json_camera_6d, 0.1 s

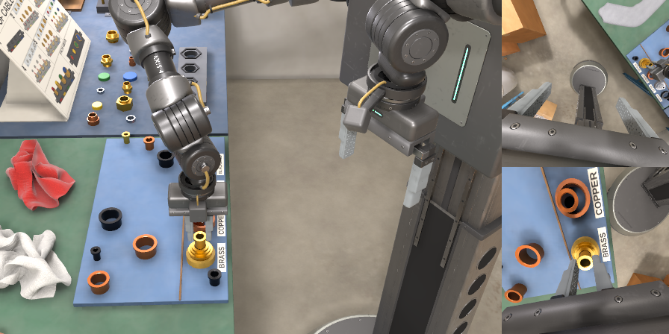R -102 134 1286, -2 76 65, 100 -2 5, 24. L 170 6 856, -2 76 65, -60 -53 60, 110. Camera 1020, 2 -76 -65
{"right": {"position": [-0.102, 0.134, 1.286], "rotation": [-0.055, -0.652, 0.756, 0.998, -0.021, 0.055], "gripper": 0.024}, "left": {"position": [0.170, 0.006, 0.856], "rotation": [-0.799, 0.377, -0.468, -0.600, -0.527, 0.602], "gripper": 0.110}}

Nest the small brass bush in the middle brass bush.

{"right": {"position": [-0.102, 0.137, 1.289], "rotation": [-0.055, -0.651, 0.757, 0.998, -0.019, 0.056], "gripper": 0.015}, "left": {"position": [0.170, 0.006, 0.856], "rotation": [-0.798, 0.378, -0.469, -0.602, -0.526, 0.601], "gripper": 0.110}}
